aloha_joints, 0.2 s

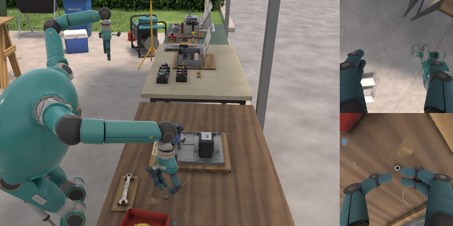R joints 94 108 -73 86 106 -82 -119, 459 -565 39, 0 0 -100, -51 86 0, 16, tips 0 -17 129, 12 16 131, -12 16 131. L joints 72 134 -33 100 -53 99 -85, 349 499 237, 0 0 -100, 0 -100 0, 126, tips 0 75 145, 12 -74 147, -12 -74 147. Torso joints 353. Base. Camera 240 -1543 829, 21 88 -44, 97 -23 0
[1.262, 2.343, -0.578, 1.737, -0.929, 1.730, -1.480, 1.00, 0.000, 0.075, 0.145, 0.012, -0.074, 0.147, -0.012, -0.074, 0.147, 1.639, 1.887, -1.278, 1.499, 1.850, -1.434, -2.081, 0.13, 0.000, -0.017, 0.129, 0.012, 0.016, 0.131, -0.012, 0.016, 0.131, 0.353, 0.000, 0.000, 0.000]

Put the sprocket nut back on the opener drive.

[1.262, 2.343, -0.578, 1.737, -0.929, 1.731, -1.480, 1.00, 0.000, 0.075, 0.145, 0.012, -0.074, 0.147, -0.012, -0.074, 0.147, 1.601, 1.880, -1.297, 1.509, 1.852, -1.375, -2.070, 0.13, 0.000, -0.017, 0.129, 0.012, 0.016, 0.131, -0.012, 0.016, 0.131, 0.353, 0.000, 0.000, 0.000]
